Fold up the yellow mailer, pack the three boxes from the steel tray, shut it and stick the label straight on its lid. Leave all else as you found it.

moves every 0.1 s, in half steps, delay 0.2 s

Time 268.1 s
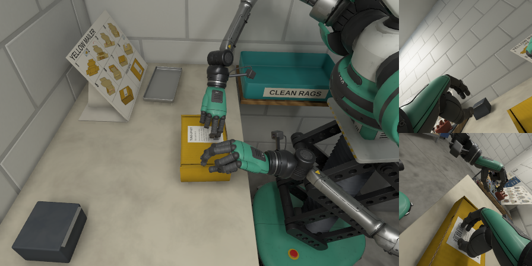C544 R520648403486599498500499400025t516529624i524568625m506569625r490540566l479539559e561557489 L510627351413550497550587501026t515474625i523433625m506433625r490460566l479461560e617624286

R502522502t499496501
Rt500495501i500501501
Rt500495501
Rt500495501
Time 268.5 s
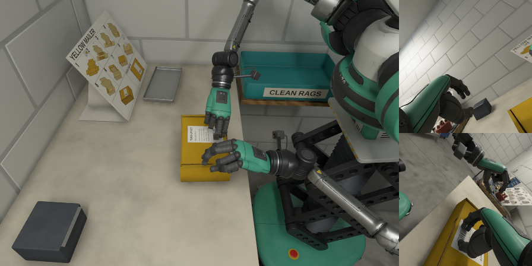C544 R520648402485599499500499400026t515527624i523566625m506569625r490540566l479539559e561557488 L510628351413550497550587501026t515474625i523433625m506433625r490460566l479461560e617624286

Rt500494501i501503501
Ri501504501
Ri501505502
Rt501493502
R499516506t501489502i501510502m500503501
R498484509t501482501i501518501m500509500
R495450515502500500500t501479500i501521500m500509500
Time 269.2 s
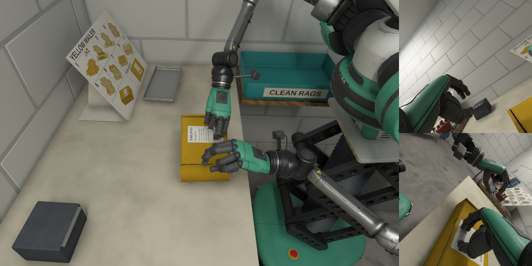C544 R520648403486599498500498400029t515525624i523568625m506571625r490540566l479539559e561557488 L510628351413550497550587501026t515474625i523433625m506433625r490460566l479461560e617624286

R484426532500502502500t500488499i500513499
R478426553501502504500t500501499i500500499
R473438570499504504500t500506500i500494500
R470448577499504506500
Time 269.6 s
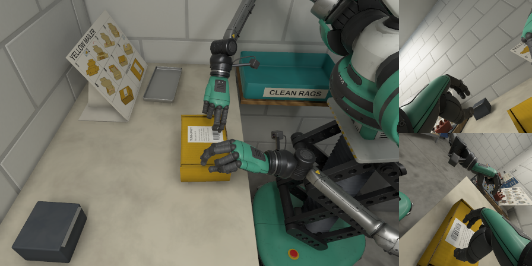C544 R517637409485599499500499400058t515508624i524585625m506579625r490540566l479539559e566553494 L510628351413550497550587501026t515474625i523433625m506433625r490460566l479461560e617624286

R467452580501504506500
R468454576501504506500
R472460565501504504500
R479470551
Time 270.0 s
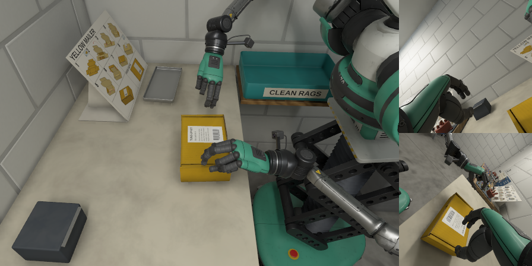C544 R511627424481598499497499400050t516514624i524579625m506579625r490540566l479539559e575553504 L510628352413550497550587501026t515474625i523433625m506433625r490460566l479461560e617624286

R490482531500502502500
hold
R500500500
hold
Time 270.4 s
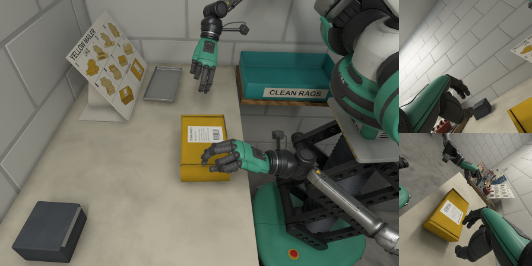C544 R508623431479598499495498400050t516514624i524579625m506579625r490540566l479539559e579554507 L510628352413550497550587501026t515474625i523433625m506433625r490460566l479461560e617624286

hold
hold
hold
hold
